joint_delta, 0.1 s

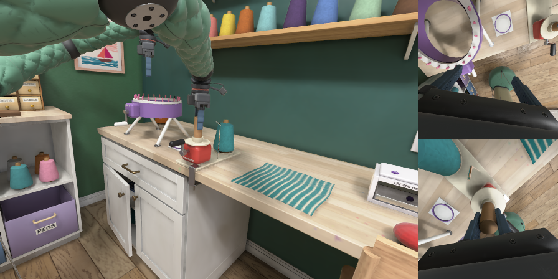R joints 111 8 -106 82 -68 81 -111, 796 171 158, 0 0 -100, 0 -100 0, 31. L joints 148 66 -125 112 116 -100 42, 619 427 340, 0 0 -100, 0 -100 0, 110. Torso joints 503. Camera 600 -573 313, 30 92 -26, 95 -29 6

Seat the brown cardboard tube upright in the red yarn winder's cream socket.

R495499497501496496501496 L500499500499500500499500
